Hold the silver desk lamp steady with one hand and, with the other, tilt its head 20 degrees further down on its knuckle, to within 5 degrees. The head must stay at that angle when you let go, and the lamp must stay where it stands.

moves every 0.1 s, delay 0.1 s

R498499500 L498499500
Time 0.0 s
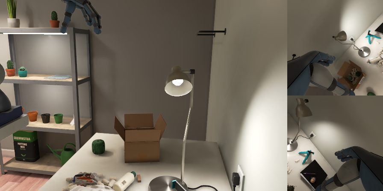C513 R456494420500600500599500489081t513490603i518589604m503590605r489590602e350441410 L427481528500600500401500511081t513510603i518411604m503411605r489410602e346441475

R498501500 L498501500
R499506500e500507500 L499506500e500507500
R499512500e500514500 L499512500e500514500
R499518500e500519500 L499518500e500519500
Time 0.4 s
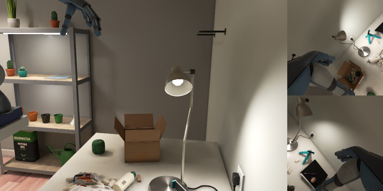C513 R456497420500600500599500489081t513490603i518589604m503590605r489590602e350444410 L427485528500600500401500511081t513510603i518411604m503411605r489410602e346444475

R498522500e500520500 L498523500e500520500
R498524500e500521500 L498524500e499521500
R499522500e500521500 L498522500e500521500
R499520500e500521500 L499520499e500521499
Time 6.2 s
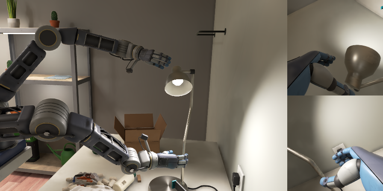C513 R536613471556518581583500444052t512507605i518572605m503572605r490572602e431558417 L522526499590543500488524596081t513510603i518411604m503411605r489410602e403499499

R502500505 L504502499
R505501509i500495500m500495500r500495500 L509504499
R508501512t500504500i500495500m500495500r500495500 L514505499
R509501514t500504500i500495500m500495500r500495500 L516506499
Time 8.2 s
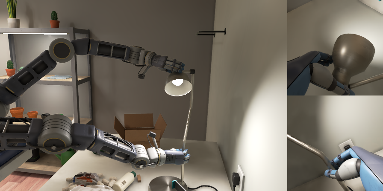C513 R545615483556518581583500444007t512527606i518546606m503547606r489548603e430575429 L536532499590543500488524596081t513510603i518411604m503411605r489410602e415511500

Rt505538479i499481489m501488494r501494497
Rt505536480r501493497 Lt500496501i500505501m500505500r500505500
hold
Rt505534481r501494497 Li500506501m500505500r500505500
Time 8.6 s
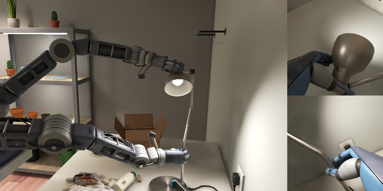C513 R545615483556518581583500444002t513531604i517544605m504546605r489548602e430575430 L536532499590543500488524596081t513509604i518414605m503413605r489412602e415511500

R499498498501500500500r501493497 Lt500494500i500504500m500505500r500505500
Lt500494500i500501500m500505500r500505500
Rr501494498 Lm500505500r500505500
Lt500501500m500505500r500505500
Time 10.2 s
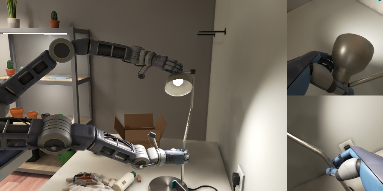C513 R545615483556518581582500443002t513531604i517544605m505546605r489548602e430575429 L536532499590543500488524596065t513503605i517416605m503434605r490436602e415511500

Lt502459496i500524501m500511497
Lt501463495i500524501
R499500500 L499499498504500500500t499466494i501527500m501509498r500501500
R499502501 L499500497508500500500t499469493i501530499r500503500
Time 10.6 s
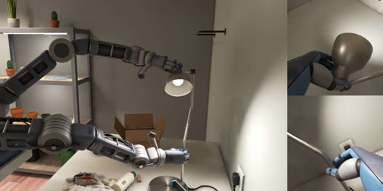C513 R545615483556518581583500443002t513531604i517544605m505546605r489548602e430575429 L536532499590543501488524596051t515492606i516417605m503441603r490431602e415511500

L499500497509500501500t498469493i502531499m500506499
R499502500 L499501497508500501500t496469493
L499502497507500501500t493469493
L499502498506500501500
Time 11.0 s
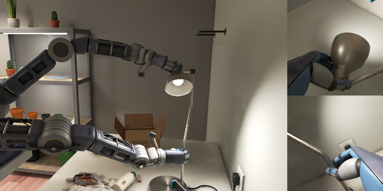C513 R545615483556517581583499444002t513531604i517544604m505546605r490548602e430576430 L536532499590542505488514598050t519492605i513417605m503443603r490433602e415510499

Lt491469493m501504499
Lt490469493i506531499
Lt489469493
Lt488469493
L499503498505500502500
L499503498511500502500t486468493
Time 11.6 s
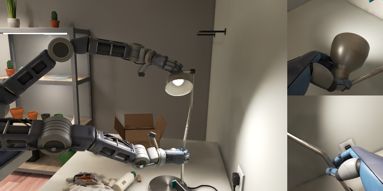C513 R545615483556517581583499444002t513531604i517544604m505546605r490548602e430576430 L536532499591542505488514598050t519493605i513417604m503443603r490433602e415510499

Ri500483491m499489493 L499504498516500502500
L499505498519500503500t484468493i507530500
L499506498520500503500
Rm503491495 L499505498518500503500t483468492i507531500
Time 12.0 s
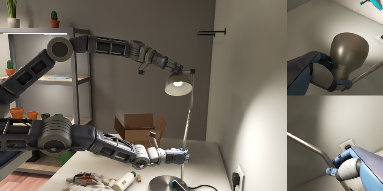C513 R545615483556517581583499444002t513531604i517544604m501546605r490548602e430576430 L536532499590542511488500599051t519493605i513417604m503443603r490433602e415509496

L499505499516500503500
L499505499514501502500
Rm501489494 L499505499511501502500t484467492i507531500
L499504498508500502500
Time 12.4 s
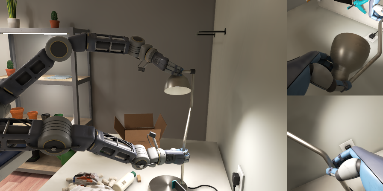C513 R545615484556517581583499444002t513531604i517544604m504546605r490548602e430576430 L536533499590541518488483598051t516493605i513417604m503443603r490433602e415508493

hold
Rm498488493 Lt485468492i507529500
hold
hold
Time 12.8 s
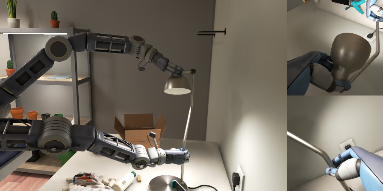C513 R545615483556517581583499444002t513531604i517544604m502546605r490548602e430576430 L536533499589540519488481597051t514493605i515417604m503442604r490433602e415508492

Rm503491496 L498503499503500502500t493483498i503517501m500502499
L498503499501501502500t501500500i499500500m500501500
L498502498500501501500t501502500i499498500m500498500r500498500
Rm502490494 L499501497499500500500t501503500i500495500m500495500r500495500
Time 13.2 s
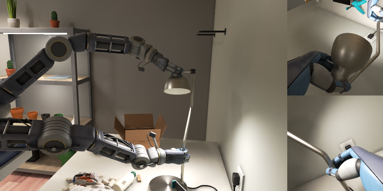C513 R545615484556517581583499444002t513531604i517544604m502546605r489548602e430576430 L536533500589541518488483598053t514495605i515417604m503442603r490433602e415509493

L499500497498500500500t500508500i501493499m500483501r500484500
L498499497498501500500t499515498i502495499m501469502r500478500
Rt504533482m500489494 Lt498515497i503498500m501469501
L498499499500500500500t498507498m501477499
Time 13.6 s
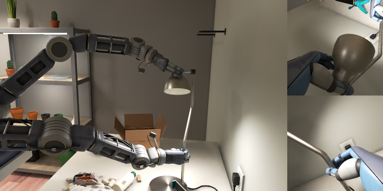C513 R545616483556517581583499444002t513531604i517544604m504546605r490548602e430576430 L536534499589542516488487598073t514505605i515410604m503428605r490419603e415509494

Lt499501500i502501501m500493500
Lt500498501m500500501
Rt503526487i500487494m500492495r500495498 Lm500503501
R498500498t501509497i500496499m500497499r500498499 L496497499
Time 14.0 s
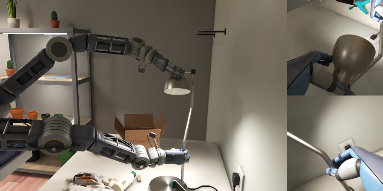C513 R545615483556518581583499444002t513531604i517544604m504546605r490548602e430576430 L536534499589542516488487598081t513511603i518411604m503409605r490410602e415509494

R498499498t500499500i500501500m500501500r500501500 L491495498
R497498497t500497500i499503500m500503500r500503500 L486492497
R496497496t500496500i500505500m500505500r500505500 L482490496
R493496492t500485499i499518499m501514499r500513500 L478489495
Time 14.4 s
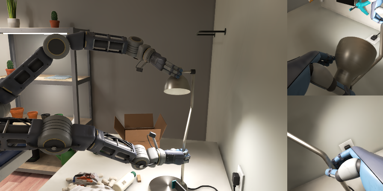C513 R545615483556518581583500444007t513528605i517547605m503548606r489549602e430575429 L533532498589542516488487598081t513511603i518411604m503410606r490410602e412505493

R490495486t500481499i500521499m501521499r500516500 L476488495
R487495481t500487499m500514499r500512500 L476488495
R484494477t500495500i501506500m500506500 L477489495
R482493474t500501501i501499501 L480490496
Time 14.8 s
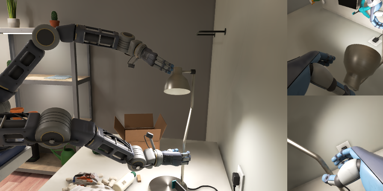C513 R541614477556517581582500443042t513512604i517566604m504566605r489564602e431566423 L524528497589542516488487598081t513511603i518411604m503410606r490410602e402497491

R482493475 L484492497
R486495481 L489495498
R491496487 L493496499
R495498494
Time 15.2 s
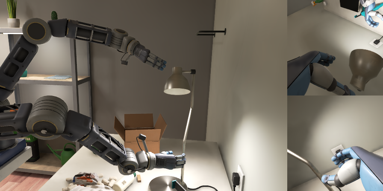C513 R534612467556518581582500443040t513513605i518566605m504566605r489566602e431555413 L517524495589542516488487598081t513511603i518411604m503410606r490410602e396492490

R498498498
hold
hold
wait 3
R499500501
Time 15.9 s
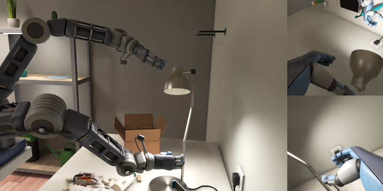C513 R533611465556518581583500444040t513513605i518565605m504566605r489566602e431553412 L516524495589542516488487598081t513511603i518411604m503410606r490410602e395492490

hold
R499499500
hold
hold
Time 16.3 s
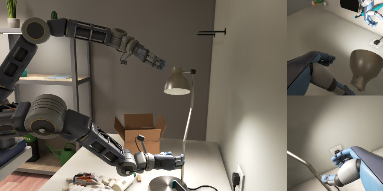C513 R533612466556518581583500444040t513513605i518565605m504566605r489566602e431554412 L516524495589542516488487598081t513511603i518411604m503410606r490410602e395492490

hold
hold
hold
hold
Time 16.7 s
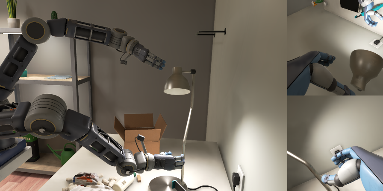C513 R533612466556518581583500444040t513513605i518565605m504566605r489566602e431554412 L516524495589542516488487598081t513511603i518411604m503410606r490410602e395492490

hold
hold
hold
hold
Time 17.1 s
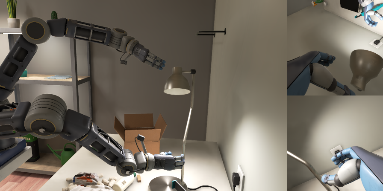C513 R533612466556518581583500444040t513513605i518565605m504566605r489566602e431554412 L516524495589542516488487598081t513511603i518411604m503410606r490410602e395492490

done
